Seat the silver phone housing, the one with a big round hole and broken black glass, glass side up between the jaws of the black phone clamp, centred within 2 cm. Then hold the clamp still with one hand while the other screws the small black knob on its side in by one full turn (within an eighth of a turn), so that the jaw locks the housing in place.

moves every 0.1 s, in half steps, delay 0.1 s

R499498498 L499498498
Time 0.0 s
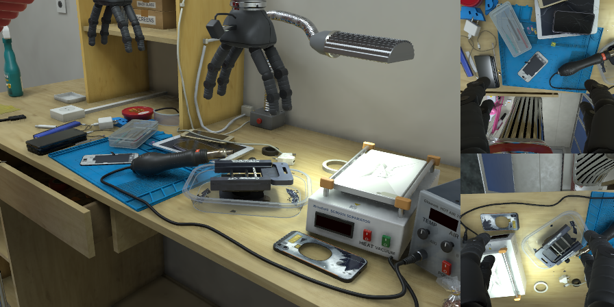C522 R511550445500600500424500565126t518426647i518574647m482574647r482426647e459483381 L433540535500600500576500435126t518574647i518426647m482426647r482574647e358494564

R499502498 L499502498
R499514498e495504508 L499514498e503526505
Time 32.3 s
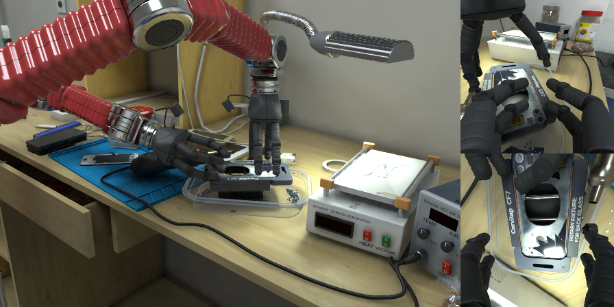C522 R522595481501599483496517599126t518426647i518574646m482574647r482426646e475511428 L498594474591529471471497404024t518520647i518480647m482480647r482520646e381571543

R487516498
R489518497
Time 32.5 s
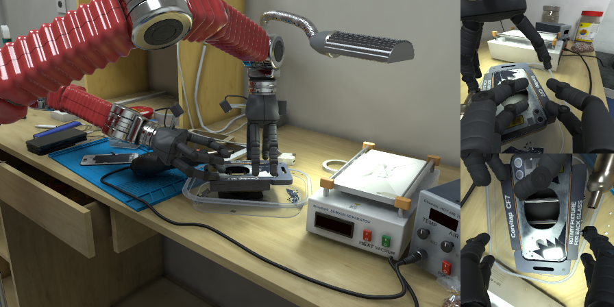C522 R520595481501599484496516599126t518426647i518575646m482574647r482426646e475511428 L498594474591529472471497404024t518520647i518480647m482480646r482520646e381571543

R488510496i500499501
R491500496i500498502e500500500 Lr500502501
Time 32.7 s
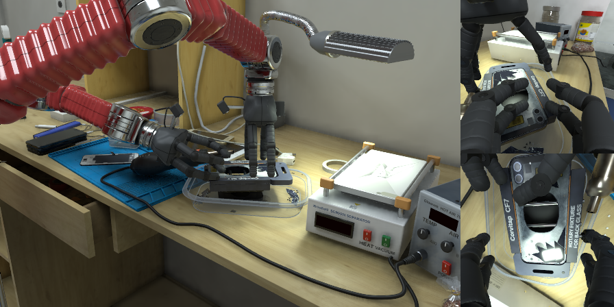C522 R519596481500599485496515599126t518426647i518576645m482574647r482426646e475511426 L498594474591529472471497404024t518520647i518480647m482480646r482520646e381571543

R506486499i500497502
R518482498i500498501 Lr500502502
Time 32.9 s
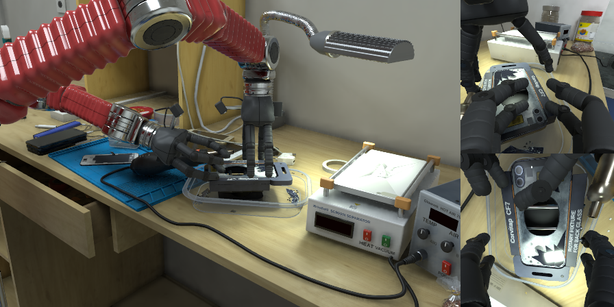C522 R518595481501599484496516599126t518426647i518575647m482574647r482426646e475511426 L498594474591529471471497404024t518520647i518480647m482480646r482520646e381571543

R515488502
hold
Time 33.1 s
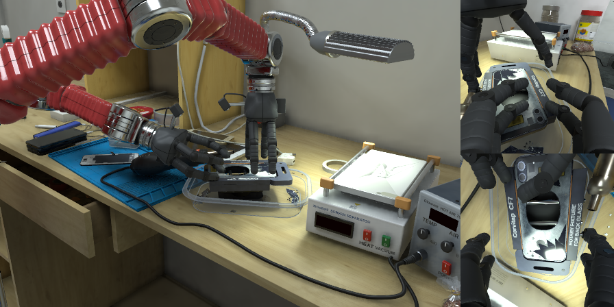C522 R521594481501599483496517598126t518426646i518574647m482574647r482426646e475511427 L498594474591529471471497404024t518520647i518480647m482480646r482520646e381571543

R502498499i500501499
hold
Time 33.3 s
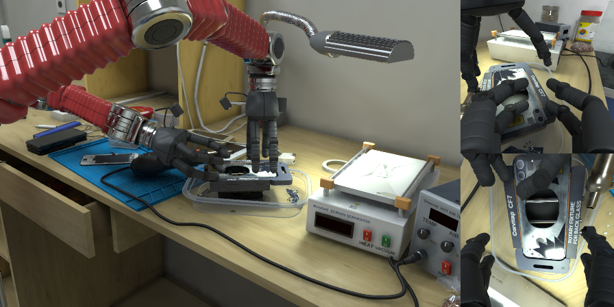C522 R521593481501598483496517598126t518426646i518573647m482574647r482426646e475511427 L498594474591529471471497404024t518520647i518480647m482480646r482520647e381571543

hold
R503486501 L496504505m500499501
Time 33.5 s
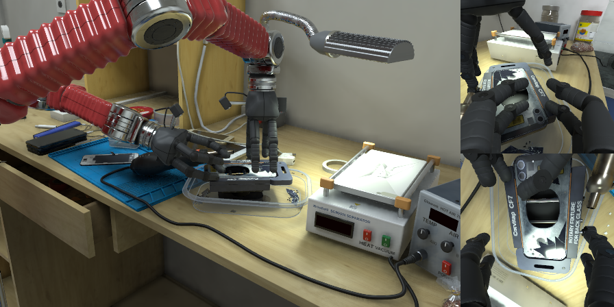C522 R521593481501598483496517598126t518426647i518574647m482574647r482426646e475511427 L498594474591529471471497404024t518520647i518480647m482480646r482520647e381571543

R502472499 L488490507
R496456498 L471474511
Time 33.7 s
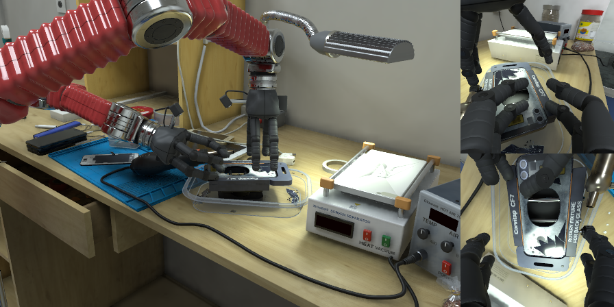C522 R521592481501598483496517598126t518426647i518574646m482574647r482426646e475510427 L497594474591530472471497404024t518520647i518480647m482480647r482520647e381571543

R487442494 L452460513m500501500r500501500
R475442490 L439462516r500499499
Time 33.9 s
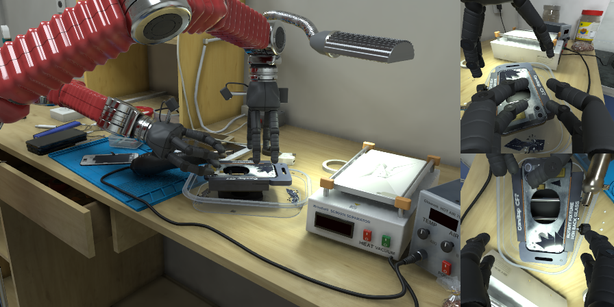C522 R521586480501599483496517598126t518426647i518574646m482574647r482426646e474508426 L493591476591531472471498404024t518520647i518480647m482479647r482522648e380569546

R469452484 L438468517
R471460483 L443476514e472484543
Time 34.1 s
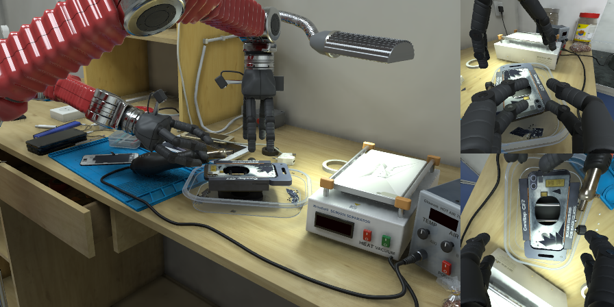C522 R518581479501599483496517598126t518426647i518574646m482574647r482426646e472505424 L487587478591531472472498404024t518520647i518480647m482480647r482521647e377567552

R473466486 L451482512e477484535
R479472489 L464486510e481492526
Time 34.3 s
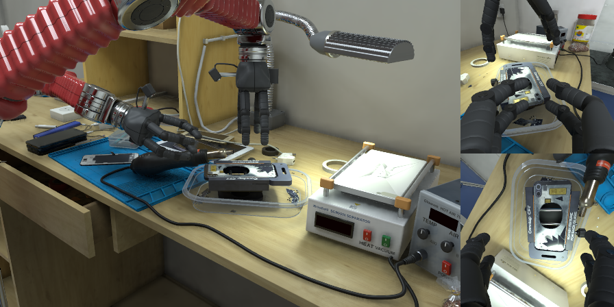C522 R515577478501599483496517598126t518426647i518574646m482574647r482426646e470503421 L481585480591531472472498404024t518520647i518480647m482480647r482520647e374566557

R485482491 L475490506e488498515
R491490494 L487492501e494498509
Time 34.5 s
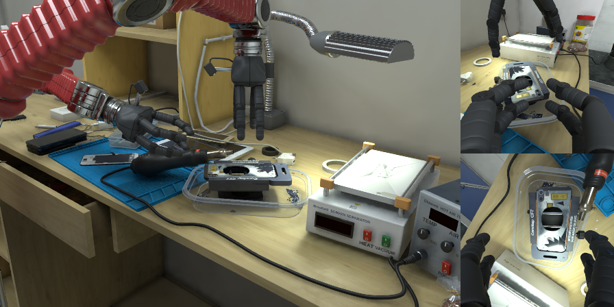C522 R513574477501599483496517598126t518426647i518574646m482574647r482426646e469501419 L478583481591531472472498404024t518520647i518480647m482480647r482520647e372565560

Le498500504
hold
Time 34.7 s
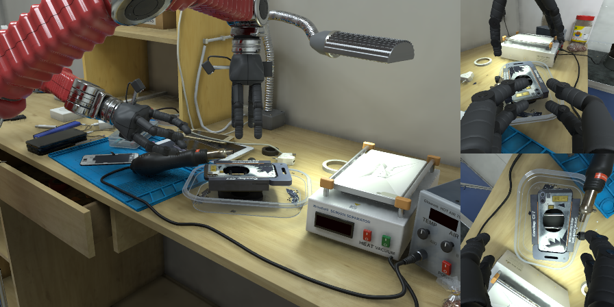C522 R512574476501598483496517598126t518426647i518574646m482574647r482426646e469501418 L476583481591531472471498404024t518520647i518480647m482480647r482520647e371564561

L500498500
hold
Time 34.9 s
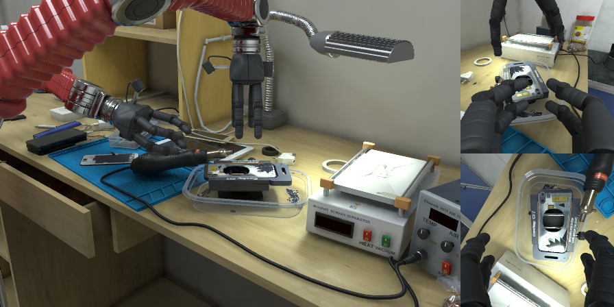C522 R512574476501598483496517598126t518426647i518574646m482574647r482426646e469501418 L477583481591531472471498404024t518520647i518480647m482480647r482520647e371564561

hold
R497496499
hold
R497496499
hold
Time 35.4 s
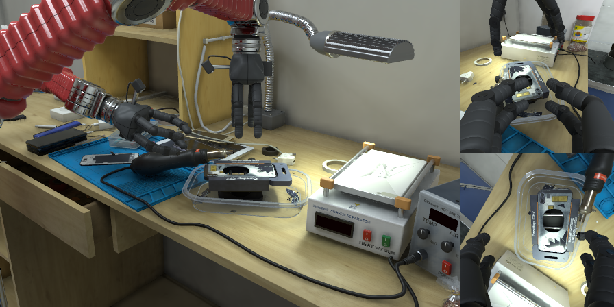C522 R512573476501598483496517598126t518426647i518574646m482574647r482426646e468501418 L477583481591531472471498404024t518520647i518480647m482480647r482520647e371564561

hold
hold
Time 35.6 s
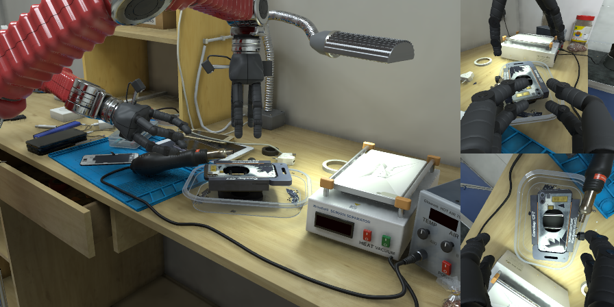C522 R512573477501598483496517598126t518426647i518574646m482574647r482426646e468501418 L477583481591531472471498404024t518520647i518480647m482480647r482520647e371564561

hold
hold
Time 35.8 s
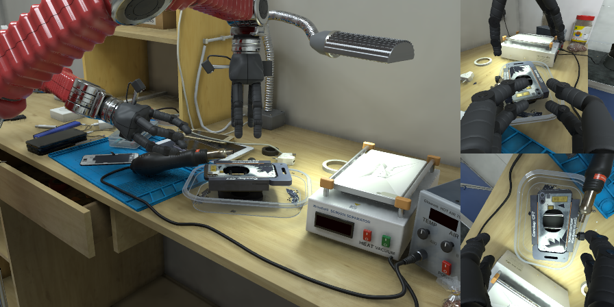C522 R512573477501598483496517598126t518426647i518574646m482574647r482426646e468501418 L477583481591531472472498404024t518520647i518480647m482480647r482520647e371564561

hold
hold
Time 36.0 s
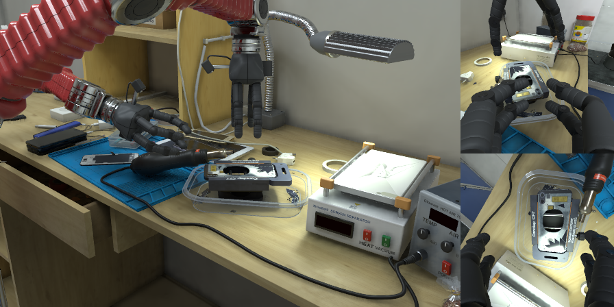C522 R512573477501598483496517598126t518426647i518574646m482574647r482426646e468501418 L477583481591531472472498404024t518520647i518480647m482480647r482520647e371564561

done
